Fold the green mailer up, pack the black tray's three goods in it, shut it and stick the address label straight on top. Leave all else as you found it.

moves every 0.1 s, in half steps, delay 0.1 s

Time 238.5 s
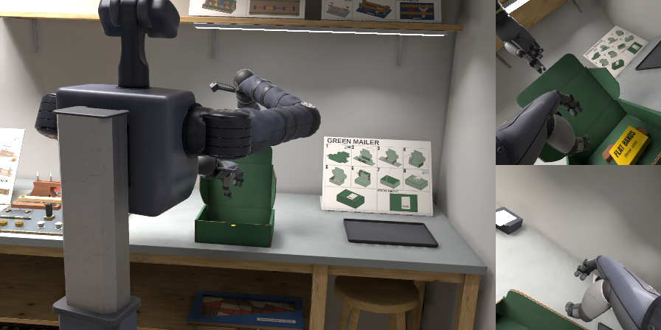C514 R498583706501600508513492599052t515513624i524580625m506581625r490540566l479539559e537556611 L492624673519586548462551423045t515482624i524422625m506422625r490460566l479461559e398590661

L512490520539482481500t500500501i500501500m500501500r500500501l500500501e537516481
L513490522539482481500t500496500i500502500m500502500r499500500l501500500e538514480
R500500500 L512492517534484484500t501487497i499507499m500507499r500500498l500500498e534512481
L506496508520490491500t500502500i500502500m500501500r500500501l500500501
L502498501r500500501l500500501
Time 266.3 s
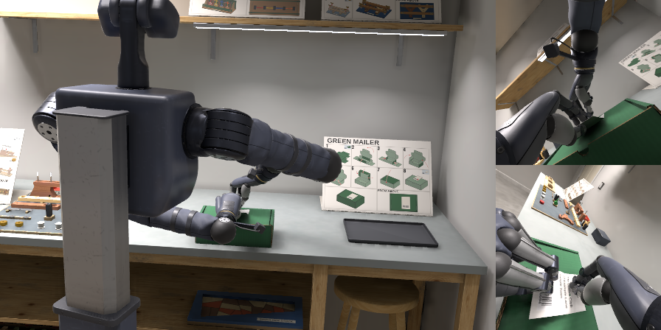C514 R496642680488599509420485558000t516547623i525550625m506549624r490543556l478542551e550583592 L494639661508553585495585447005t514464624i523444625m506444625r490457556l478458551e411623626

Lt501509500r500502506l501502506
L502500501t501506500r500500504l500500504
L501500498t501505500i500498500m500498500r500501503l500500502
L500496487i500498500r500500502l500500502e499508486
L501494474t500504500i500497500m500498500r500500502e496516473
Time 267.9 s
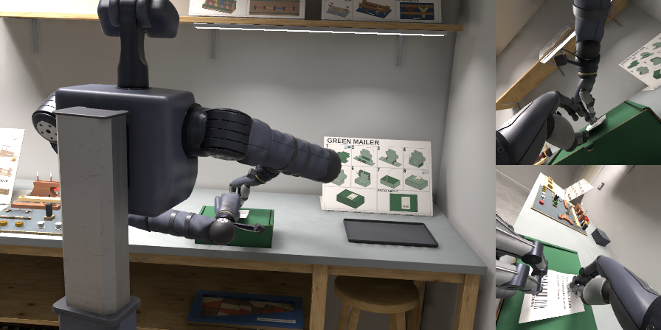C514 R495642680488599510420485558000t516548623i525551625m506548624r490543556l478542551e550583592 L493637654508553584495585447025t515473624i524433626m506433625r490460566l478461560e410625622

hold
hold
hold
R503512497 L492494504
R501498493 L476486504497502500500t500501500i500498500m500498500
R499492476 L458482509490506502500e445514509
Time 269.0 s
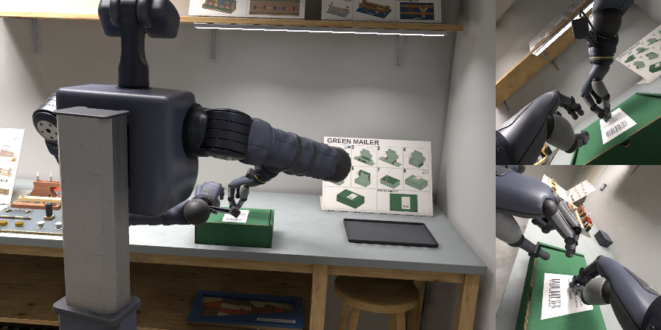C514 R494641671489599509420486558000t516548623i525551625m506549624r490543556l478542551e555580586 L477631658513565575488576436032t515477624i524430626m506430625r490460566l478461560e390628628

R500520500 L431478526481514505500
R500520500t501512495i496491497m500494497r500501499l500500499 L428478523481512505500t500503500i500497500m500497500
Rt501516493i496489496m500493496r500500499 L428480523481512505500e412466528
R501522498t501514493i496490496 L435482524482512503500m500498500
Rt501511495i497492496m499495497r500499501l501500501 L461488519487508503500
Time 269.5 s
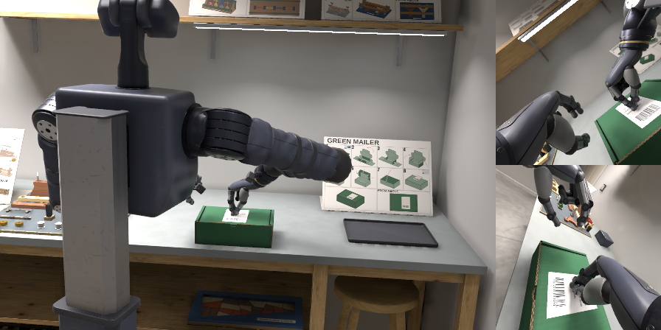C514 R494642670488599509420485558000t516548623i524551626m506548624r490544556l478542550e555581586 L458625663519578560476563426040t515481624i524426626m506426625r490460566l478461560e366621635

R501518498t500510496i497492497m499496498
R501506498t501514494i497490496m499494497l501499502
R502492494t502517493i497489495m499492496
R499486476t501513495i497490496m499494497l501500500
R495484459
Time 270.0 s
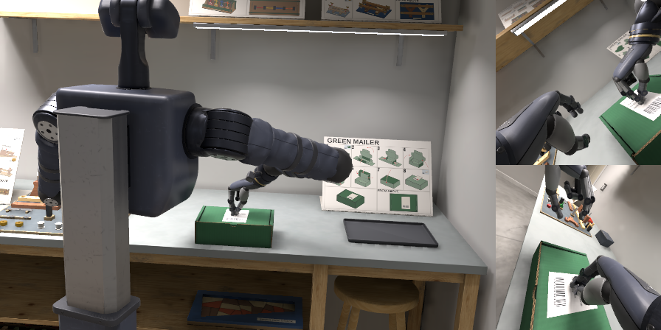C514 R494642670489599508420486558000t516547623i524552626m506548624r490543557l478541552e555581585 L454624666520581555473558424041t515481624i524425626m506425625r490460566l478461560e360618637

R494494454
R497506463t501511495i498490496m500495497
R498516480r500500501l500500501
R498518496
R499520502t501512495
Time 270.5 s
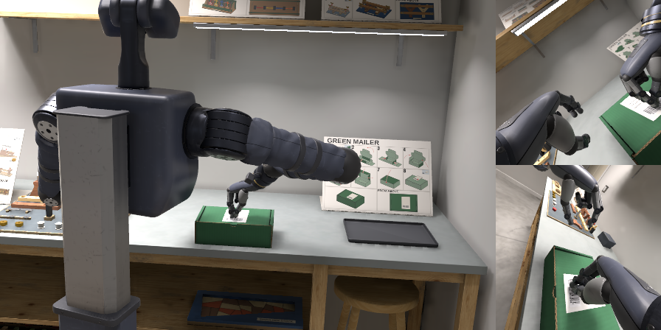C514 R493642661489599508420486558000t516548623i524551626m505548624r490543557l479542552e559580579 L454624665520581555473559424041t515481624i524425626m506425625r490460566l478461560e360618637

R500518500t501506498i498494498m500497499r500501498l500500498e497504503
Rt501512495i497492496m500495497l500500499e497504503
R498520499m500494497r500500499
Ri497491496
R501514498t501515493i496489496m500493496
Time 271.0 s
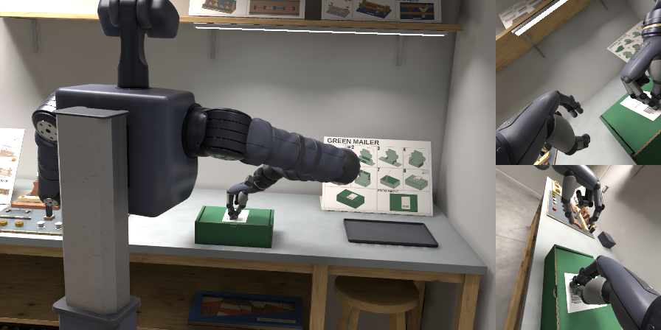C514 R493643661489599509420485558000t516548623i525551625m506548624r490543556l478542551e559580579 L453624665520581555473559424041t515481624i524425626m506425625r490460566l478461560e360618637

R501492498
R505466497497504500500t501514494i496490496
R525454492502518501500t500508496i498493497m499496498r500499502l500500501
R550462484502532501500t499499499i499498498m500502499r500499504l500499503e528464453
R569478477502542501500t499488502i501508501m501509501r500499505l501498504 L500498497
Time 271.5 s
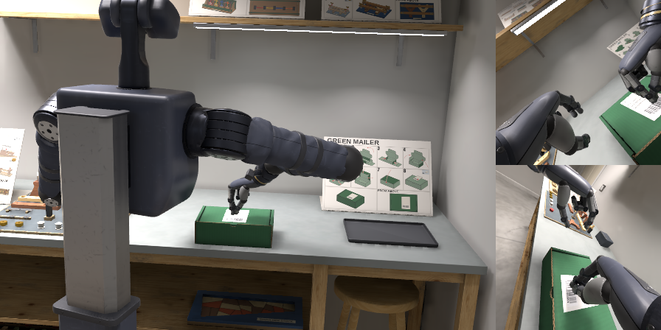C514 R496637661489599509423486562000t516548623i524552626m507549624r490543557l478542552e561577576 L453624666520581555473558423041t515481624i524425626m506425625r490460566l478461560e360618637

R579486477504550501500t499491502i500503500m500506501r500499504l500499504
R581492474504552501500t498486502i500507500m500510502
R581492474503554503500t499494501i499501499m499504501r500500502l500500502
R581490474503554503500t500492500i499506499m500507500r500500502
R583490475503554503500t500497500i499502500m500503500l500500502
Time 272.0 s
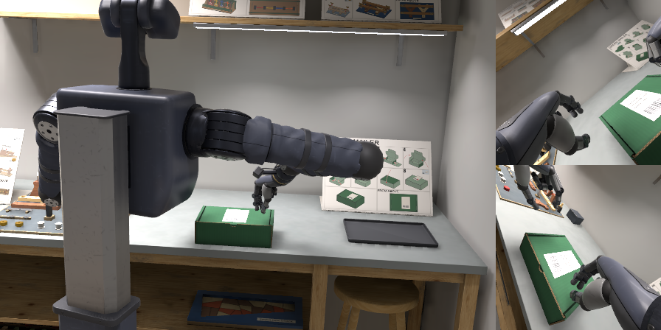C514 R516633654493598516458482589009t515535624i524559626m506559626r490541562l478540557e567571557 L454624666520581555473558424041t515481624i524425626m506425625r490460566l478461560e360618637

R583492475503554503500t500494500i500506500m500506500r500500502l500500502
R578492479504550501500
R547494487503532500500r500499502l501499501
hold
hold
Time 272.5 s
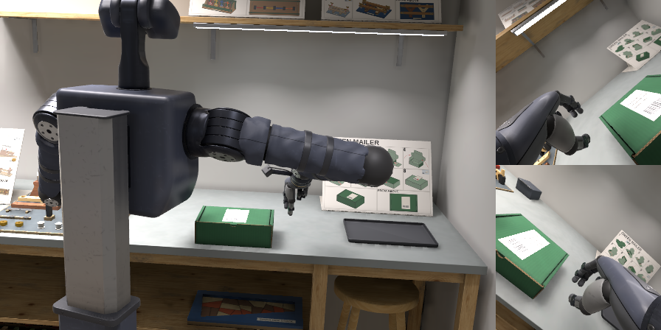C514 R536631649500598521499479598022t515528625i524565625m506565626r490541565l478540559e568571543 L454624665520581555473558424041t515481624i524425626m506425625r490460566l478461560e360618637

R499502502
hold
hold
L500498497
L499498494
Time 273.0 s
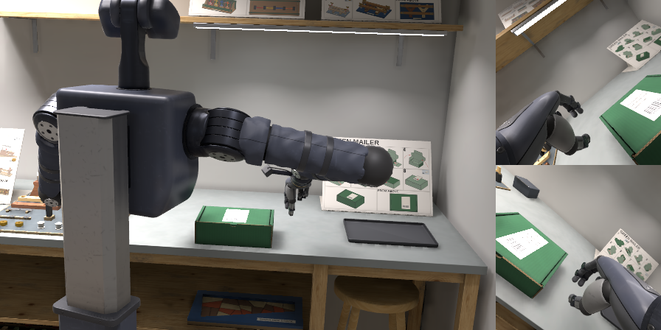C514 R536631649500598521500479598022t515528625i524565625m506565626r490540566l479539559e568571543 L454624665520581555473558424041t515481624i524425626m506425625r490460566l478461560e360618637

hold
hold
hold
hold
hold
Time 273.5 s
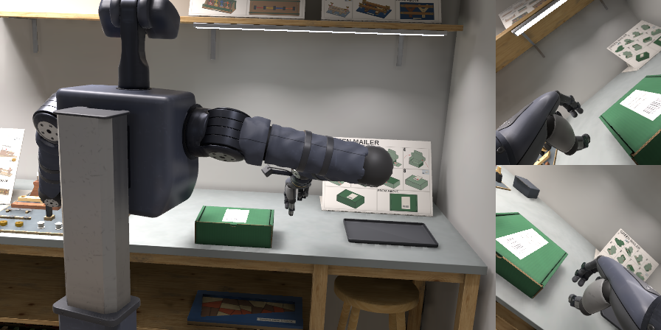C514 R536631649500598521500479598022t515528625i524565625m506565626r490540566l479539559e568571543 L453624665520581555473558424041t515481624i524425626m506425625r490460566l478461560e360618637

hold
hold
hold
hold
hold
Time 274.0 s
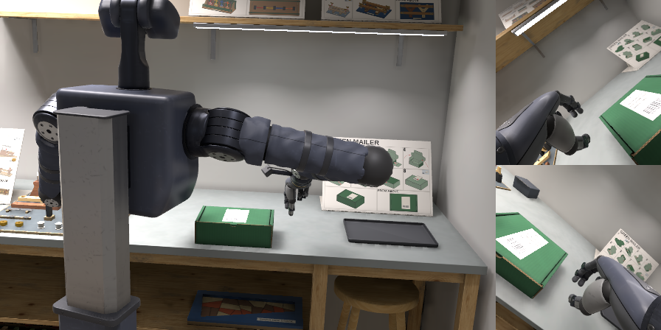C514 R536631649500598521500479598022t515528625i524565625m506565626r490540566l479539559e568571543 L453624665520581555473558424041t515481624i524425626m506425625r490460566l478461560e360618637

done
